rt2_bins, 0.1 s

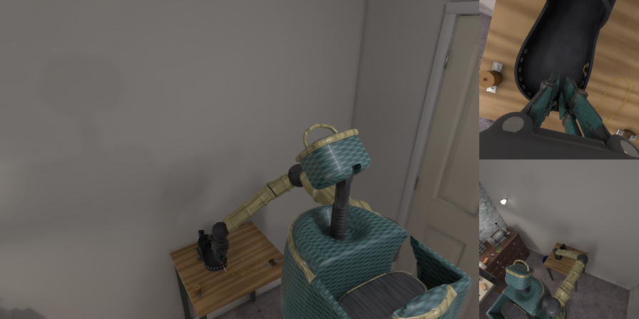R 706 170 103, 19 3 -98, 13 -99 0, 12. Camera -470 522 1313, 82 -35 -45, -42 -91 -5

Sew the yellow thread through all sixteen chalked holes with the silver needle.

0 128 128 133 128 128 128 228
